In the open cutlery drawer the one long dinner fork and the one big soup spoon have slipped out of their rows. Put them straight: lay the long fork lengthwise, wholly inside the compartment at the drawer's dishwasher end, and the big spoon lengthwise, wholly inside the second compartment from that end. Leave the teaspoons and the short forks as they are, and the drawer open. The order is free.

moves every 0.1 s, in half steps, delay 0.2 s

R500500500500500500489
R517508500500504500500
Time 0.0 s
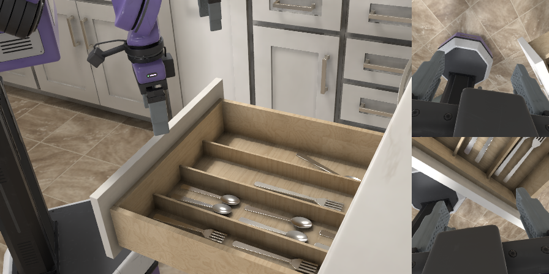C534 R464631454500600500529500404094e433525512 L489628560500600500529500404094e429556616

R546522499500512500482
R575538498500522500500
R594548496500530500486
R604554496500536500500e572562490
R604552496499540498487e568566488
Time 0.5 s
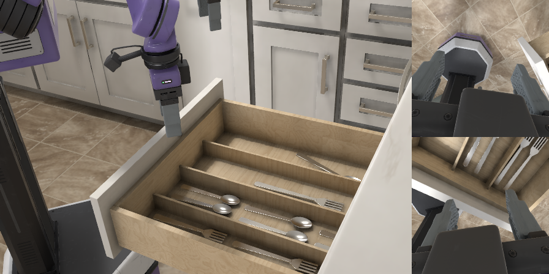C534 R473635453500600500520500402054e439529512 L489627560500600500528500404094e429556616

R602550498499542498500
R598548498500542497490
R598550498500542497500
R599550497500542497500
R602552498499540498500
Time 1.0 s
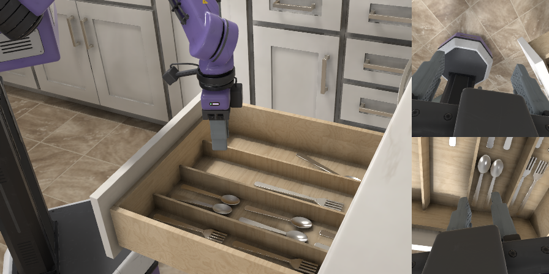C534 R496647452499600500488500401030e454545509 L489628560500600500528500404094e429556616

R605554495499540498500e542586469
R605558498499536498500e539588459
R602558495500532497500
R591554496500522497500
R575548498
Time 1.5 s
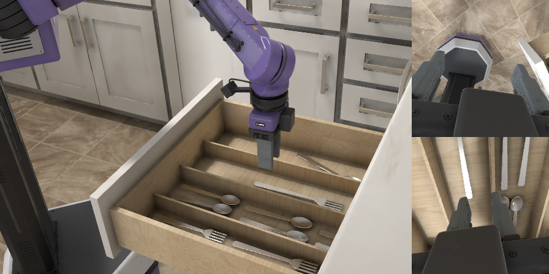C534 R520660451499600500458499409030e465565503 L489628560500600500529500404094e429556616

R549534499
R524516500
hold
hold
hold
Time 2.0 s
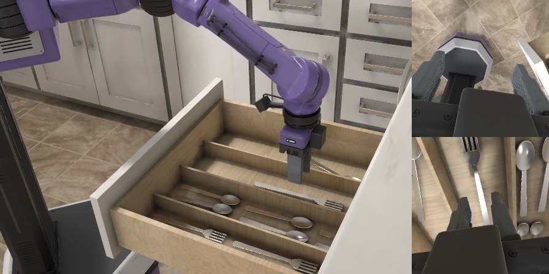C534 R533668450499600500452500412030e469580493 L489628560500600500529500404094e429556616

R502504499
R504530499
R506556501
R504570502
R501564502
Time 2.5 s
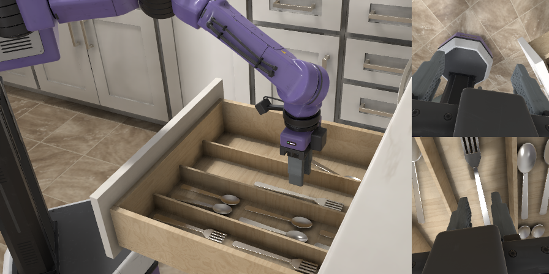C534 R533671450500600500452500412030e469581493 L489628560500600500529500404094e429556616

R500546500
R498528501
hold
hold
R500500500
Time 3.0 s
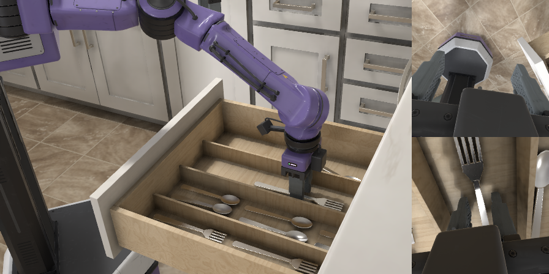C534 R533683450500600500452500412030e469590489 L489628560500600500529500404094e429556616

R500500500500498500470
hold
hold
hold
R500498500
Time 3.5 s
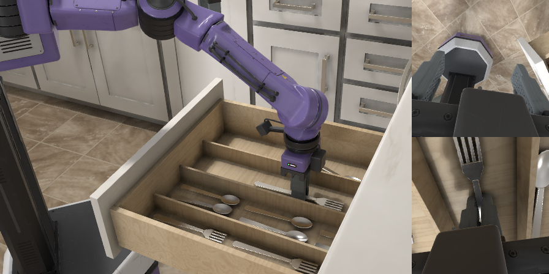C534 R533683450500600500453500412008e469591489 L489628560500600500529500404094e429556616

R500490500
R500474500
R500448500
R500428500e500444517
R500422500
R500432500
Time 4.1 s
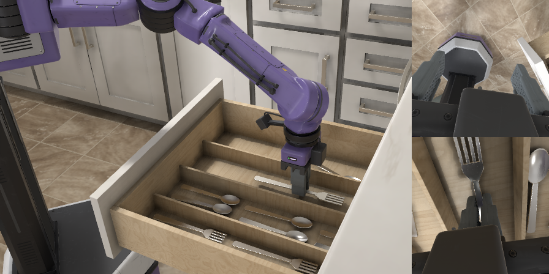C534 R534677450500600500452500412008e469587491 L489628560500600500529500404094e429556616

R500456500
hold
hold
hold
R486498525
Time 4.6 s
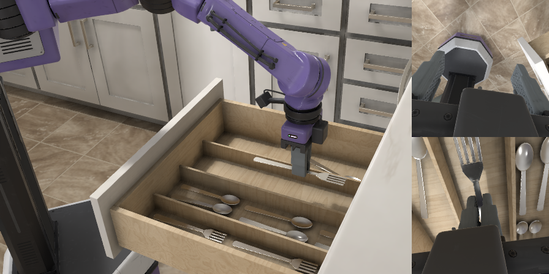C534 R533666450500600500453500412008e469578493 L489628560500600500529500404094e429557616

R473496552
R462494580
R455494592
R453494598
R451496600e461472585
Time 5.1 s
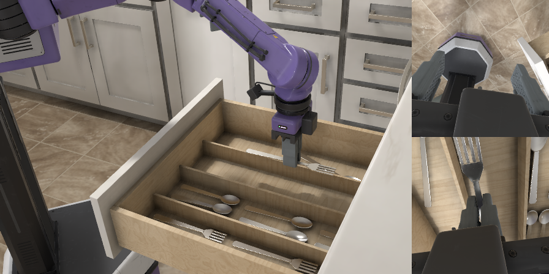C534 R529665460501600500453500412008e467575502 L489628560500600500529500404094e429557616

R452506597e459478577
R456520589e465480557
R467550563e484498526
R483574535e502524503
R494580512e511540492
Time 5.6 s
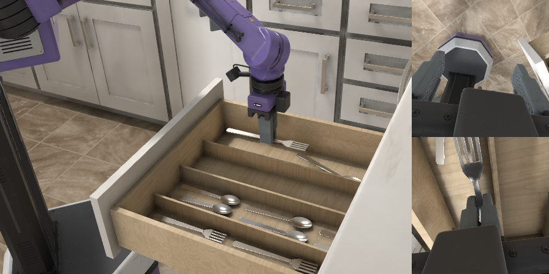C534 R519667482500600500453500412008e459569521 L489628560500600500529500404094e429556616

R500566503e510536490
R500544500
R498524501
R498510501
hold
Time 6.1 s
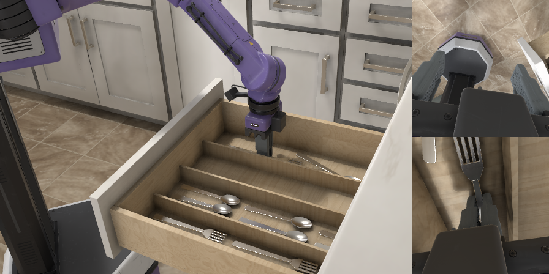C534 R517682485500600500452500412008e460576519 L489628560500600500528500404094e429556616

hold
hold
R500500500500500500513
hold
hold
hold
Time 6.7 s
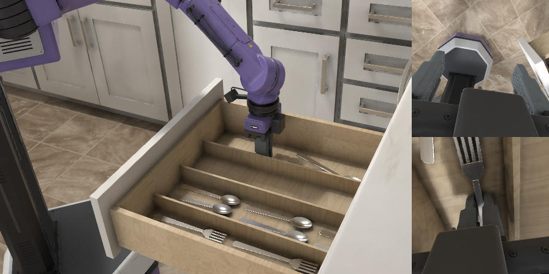C534 R517683485500600500453500412021e461577520 L489628560500600500529500404094e429556616

R500494500
R500466500
R502434499
R514408495503504498500
R530404490506508495503
R564436479510514493500
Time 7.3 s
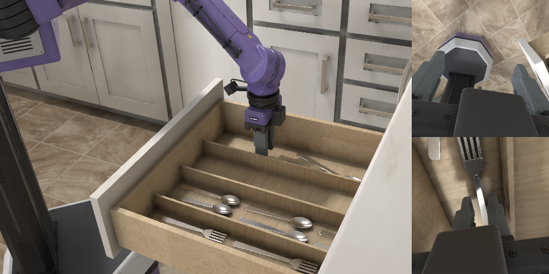C534 R518675484500600500452500412021e459573521 L489628560500600500529500404094e429556616

R594476469514518492504e539514427
R611508462516520491500
R612518461516518491500
R597518467513514491500
R577514474509512491500
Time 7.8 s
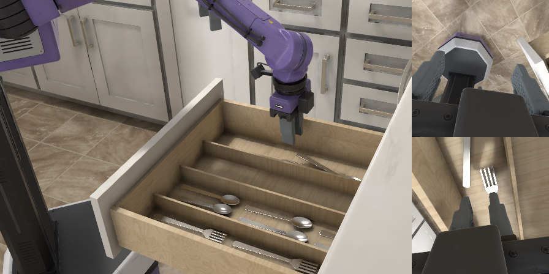C534 R535666479506599509442511419025e464571510 L489628560500600500528500404094e429556616

R545508484
hold
hold
R501500502502500499500
hold
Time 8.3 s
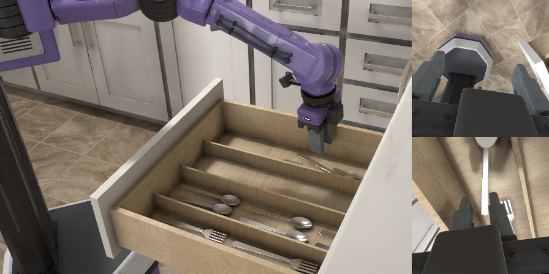C534 R548668474511599513438517424025e469583495 L489628560500600500529500404094e429556616

hold
R499530498
R499556498
R499570498
R501562502
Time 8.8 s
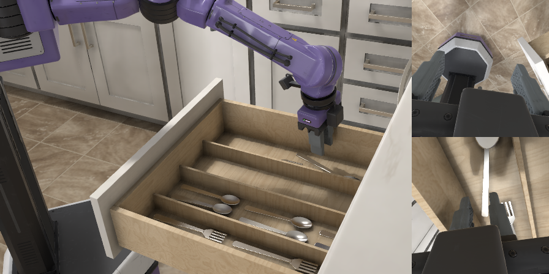C534 R548673474511598514438518424025e469587493 L489628560500600500529500404094e429556616

R500544500
R498528501
hold
hold
hold
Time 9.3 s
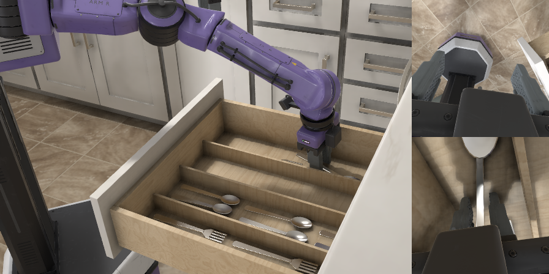C534 R548682474511598514438518424025e468594489 L489627560500600500529500404094e429556616

R501504502500500500475
hold
R501504502
hold
R499504498
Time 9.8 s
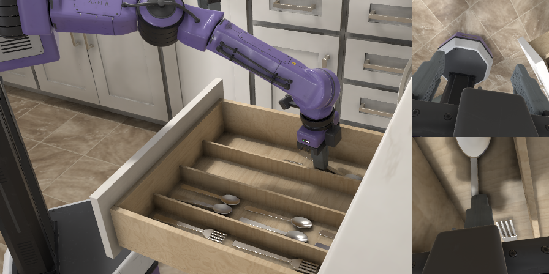C534 R548682474512598514438518424000e468594489 L489627560500600500529500404094e429556616

R499494498
R499478498
R500450500
R500426503
R498420501
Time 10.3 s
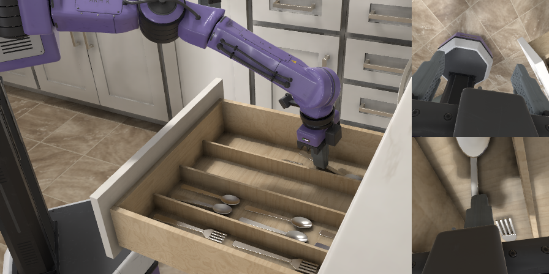C534 R548680474511598514438518424000e469593490 L489628560500600500529500404094e429556616

R498432501e500448517
R499458498
hold
hold
hold
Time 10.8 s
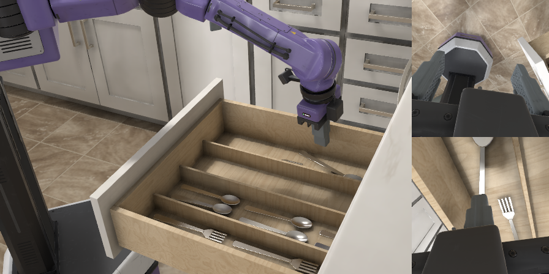C534 R548665474512598514438518424000e469581495 L489627560500600500529500404094e429556616

hold
R500498500
Re500502500 L500506500e500506500
Re500504503 L500512500e500514500
Re499506506 L500520500e500522500
Re499508506 L500526500e500528500
Re497510507 L498532501e500532500
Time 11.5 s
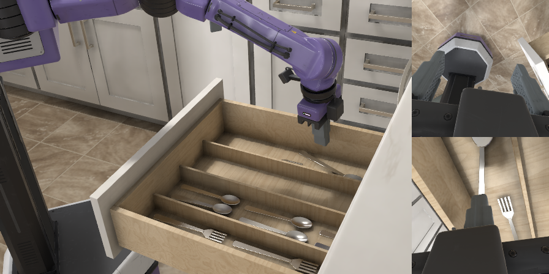C534 R548665474511598514438518424000e469581495 L489629560500600500529500404094e429557616

R500498500e497514507 L498538501e500538500
Re496516508 L500542500e500542500
Re497518507 L500546500e500544500
Re496518505 L500548500e500546500
Re496520505 L500550500e500548500
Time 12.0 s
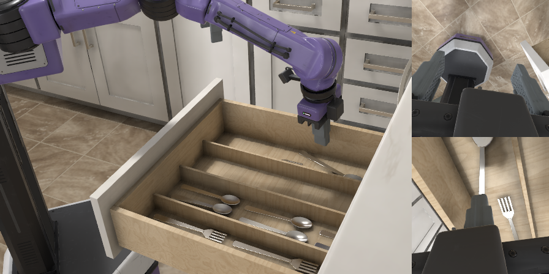C534 R548665474511598514438518424000e468584497 L489636560500600500529500404094e429565616

Re495522506 L500548500e500548500
Re496522505 L500548500e500548500
Re495522504 L500546500e500546500
Re494522502 L499542498e500544500
R500500500e494524502 L500536500e497540500
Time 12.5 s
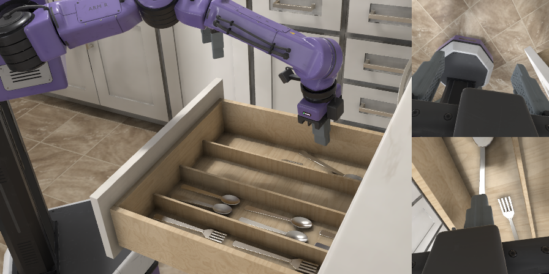C534 R548665474512598514438518424000e467589498 L489648560500600500529500404094e429576616

Re496522501 L498530501e497536500
Re496518501 L498526501e498528501
R500500500 L500518500e500520500
L500510500
hold
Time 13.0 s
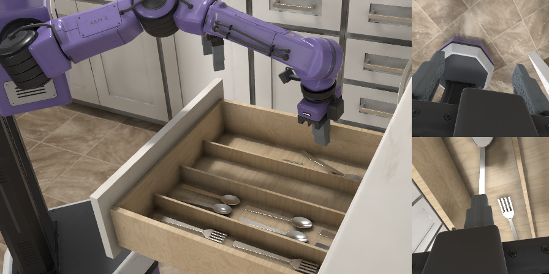C534 R548665474511598514438518424000e466594499 L489656560500600500529500404094e429585616

hold
R515510489492496496529
R529520479484492495500e511544492
R539526472478490494500e513560488 L500502500
R537526473481490494500e511556482
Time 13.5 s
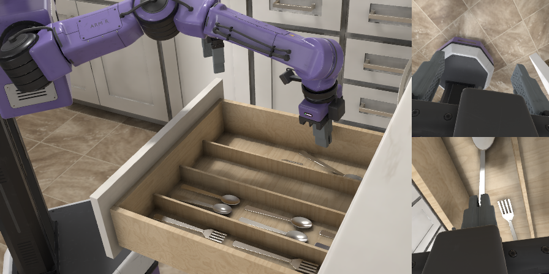C534 R550666473512599511439517422019e466595498 L489657560500600500528500404094e429586616

R524518482486494495500e508534487
hold
hold
hold
hold
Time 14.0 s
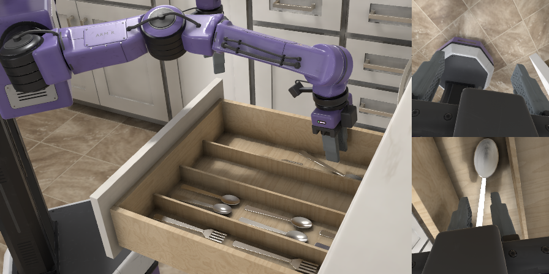C534 R555670468515599501444509418029e469605495 L489658560500600500529500404094e429586616

R502524499
R502546499
R500560500
R501554502
R498540501
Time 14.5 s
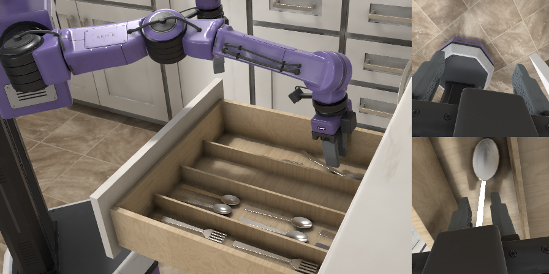C534 R555675468515599501444509418029e469607495 L489658560500600500529500404094e429586616

R500524500
R500512500
hold
hold
R500504500500500500471
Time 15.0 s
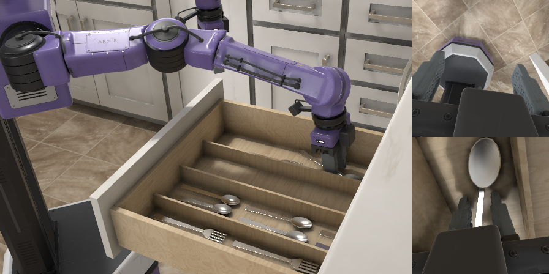C534 R555682468515599501444509418029e469611494 L489657560500600500529500404094e429586616

hold
hold
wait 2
R501492502
R501476502
R501448502
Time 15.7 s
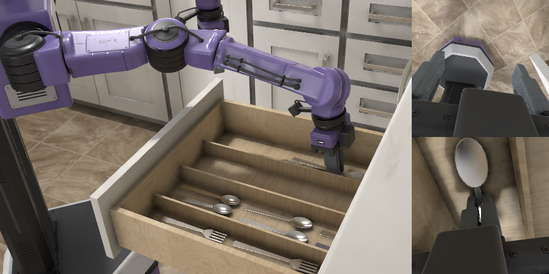C534 R555682468515599500444509418008e469611494 L489658560500600500528500404094e429586616

R500426500
R498422501
R499432498
R500458500
hold
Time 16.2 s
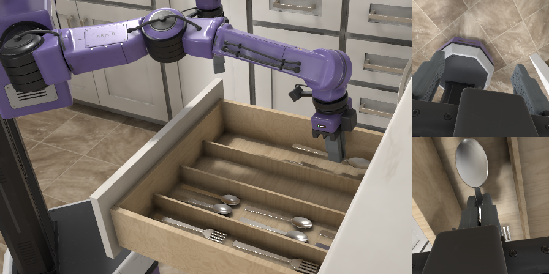C534 R556671468515599501444509418008e469606496 L489657560500600500529500404094e429586616

R500496500
hold
hold
R480498480500498500500
R462496458498494501500
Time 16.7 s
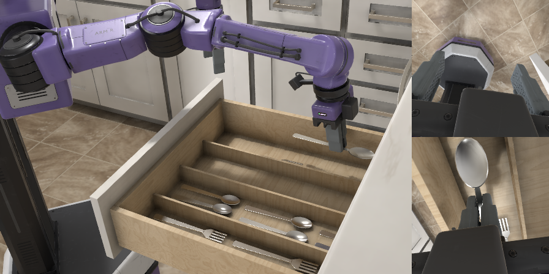C534 R556666468515599501444509418008e468603496 L489658560500600500528500404094e429586616

R441492436498490501500
R431492429497488502500
R428504424497488502500e490460510
R433520428495490504500e494472499
R452548448
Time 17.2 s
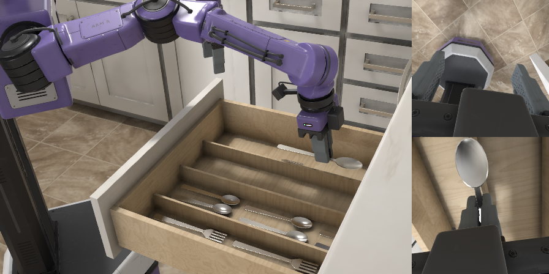C534 R545665457515599501449508414008e466597500 L489658560500600500529500404094e429586616

R474572472
R490578490
R498564497500500500500
R500542500
R498524501
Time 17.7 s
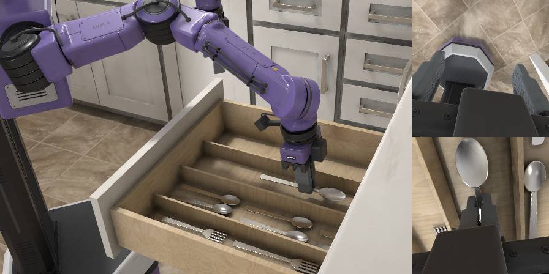C534 R537678448513599499452506413008e467598499 L489658560500600500529500404094e429586616

R498512501
hold
hold
hold
R501500502500500500513
hold
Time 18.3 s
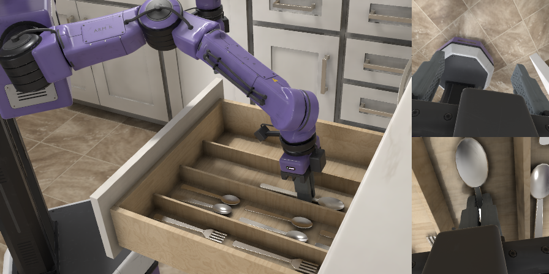C534 R537682448514599500452506413008e467601499 L489658560500600500529500404094e429586616

R500500500
hold
R500484500
R500460500
R498430501
R494408499
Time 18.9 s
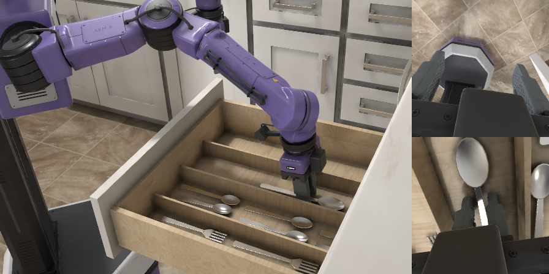C534 R537682448513599500452506413021e467601499 L489658560500600500529500404094e429586616

R485400496500500500505
R471400494e478436511
R454406491501500502540
R440414489501500502540
R437426489501500502538
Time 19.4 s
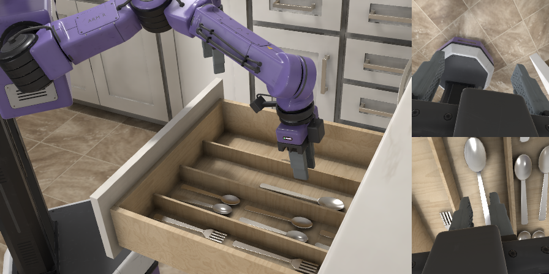C534 R534662448514599499452506412026e464590502 L489658560500600500529500404094e429586616

R442440488
R459458491
R478478496
R492492499498500501500
hold
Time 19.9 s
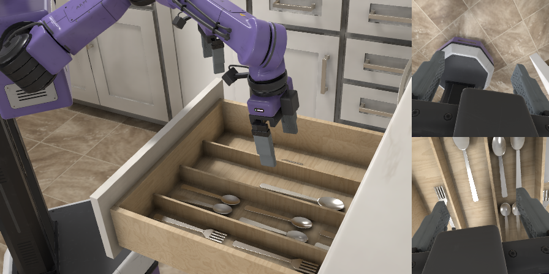C534 R522646446514599500452507413094e457578506 L489658560500600500529500404094e429586616

hold
hold
hold
hold
hold
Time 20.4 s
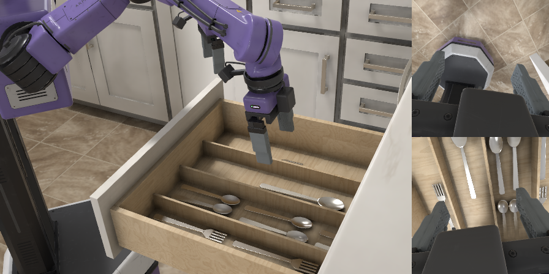C534 R521645446514599500452506412094e457577507 L489658560500600500528500404094e429586616

hold
hold
hold
hold
hold
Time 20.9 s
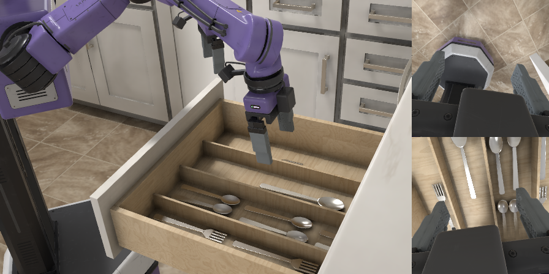C534 R521645446514599500452506412094e457577507 L489658560500600500529500404094e429586616

done
